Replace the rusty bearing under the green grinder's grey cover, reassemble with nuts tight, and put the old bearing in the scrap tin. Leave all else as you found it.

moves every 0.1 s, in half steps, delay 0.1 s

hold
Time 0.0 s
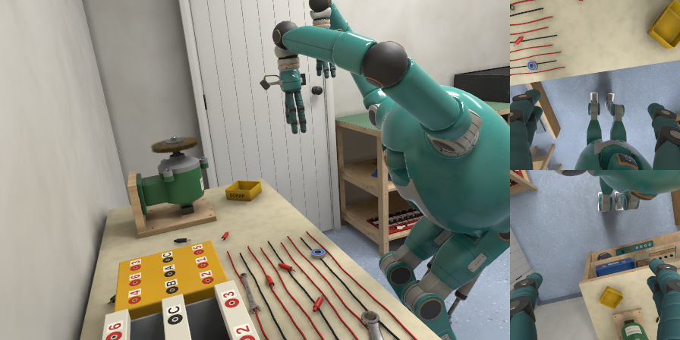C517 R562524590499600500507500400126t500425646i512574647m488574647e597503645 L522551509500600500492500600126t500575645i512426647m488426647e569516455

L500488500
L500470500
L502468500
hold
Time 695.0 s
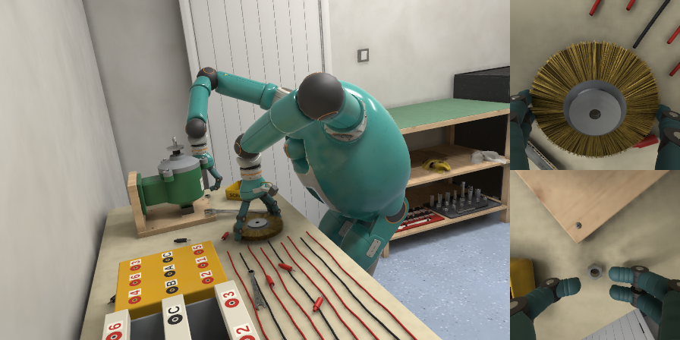C517 R443616572500600500406500534030t500476629i512523630m488523631e452520635 L489618491500600500431500427126t500581642i512420644m488421644e531526439

L500482500
L500482500
L500488500t500482506i500514505m500512504
L500492500
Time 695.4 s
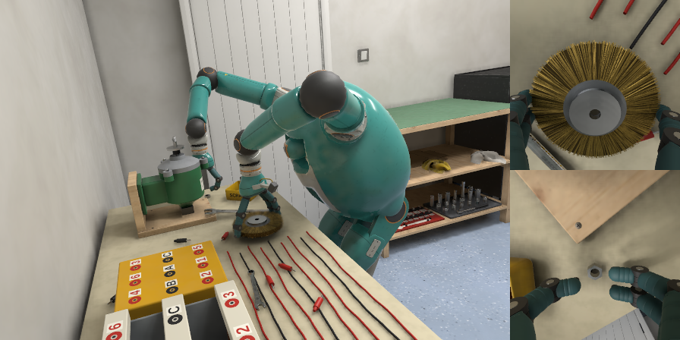C517 R443616572500600500406500534030t500476629i512523630m488523631e452520635 L489616491500600500431500427126t500581642i512420644m488421644e532525439

hold
hold
hold
L489452516500522500500
L475408532500548500500
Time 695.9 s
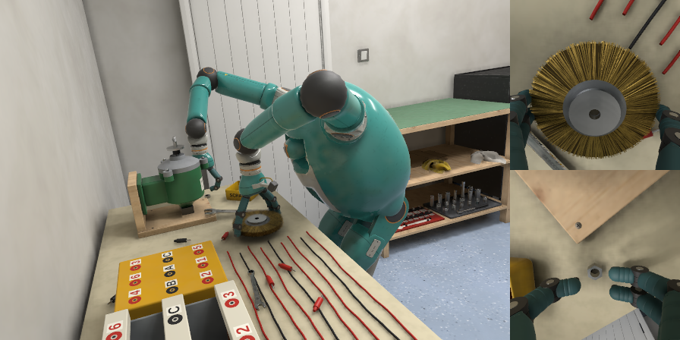C517 R443616572500600500406500534030t500476629i512523630m488523631e452520635 L489615491500600500430500428126t500580642i512420643m488421644e532524439

L464392544500564500500e477452532
L459398551498572500500
L454400554498576500500
L454400554500576500500
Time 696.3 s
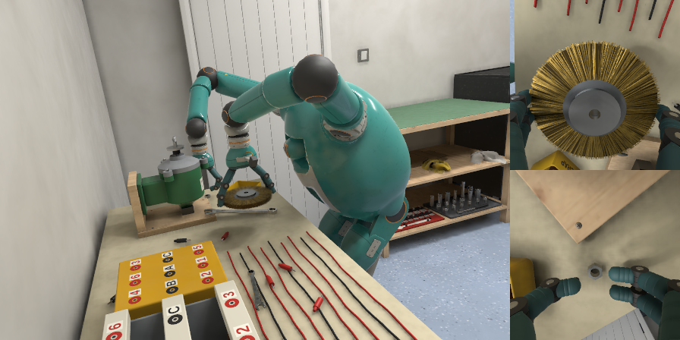C517 R443615572500600500406500534030t500476629i512523630m488523631e452520635 L482595500500600500407500463126t500580642i512420643m488421644e528517444

L454400554500576500500
L454400554500576500500e462466547
L454400554500576500500e461468551
L456400554500574500500e460472555
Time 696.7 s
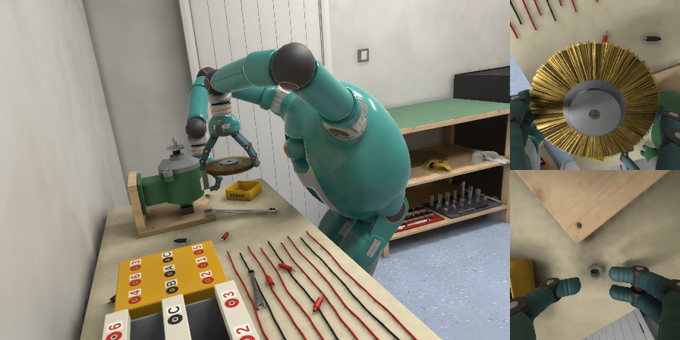C517 R443616572500600500406500534030t500476629i512523630m488523631e452520635 L472573511500600500402500520126t500580642i512420643m488421644e519510454

L456402554500558500500e461472559
L459410551500538500500e465474560
L473440533502518502500e482482539
Le495494513
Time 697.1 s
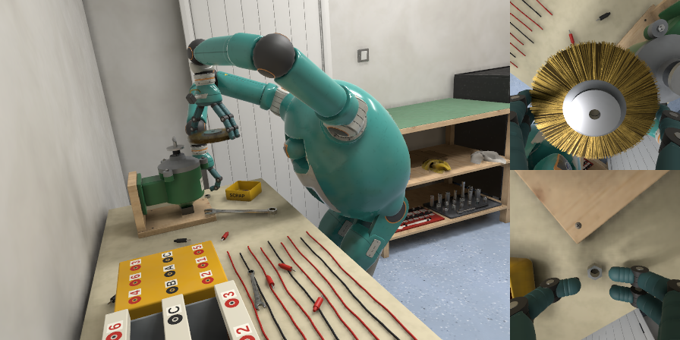C517 R443616572500600500406500534030t500476629i512523630m488523631e452520635 L461551524500600500421500561126t500580642i512420643m488421644e510503468

L500496498500500500500
hold
hold
L476498509
